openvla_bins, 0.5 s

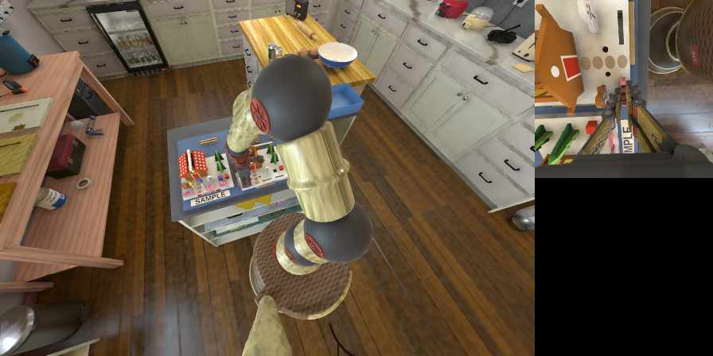R -105 22 878, 1 51 86, 30 82 -49, 6. Base. Camera 836, 0 -50 -87

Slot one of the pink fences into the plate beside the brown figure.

128 129 130 128 128 128 0 128 128 128
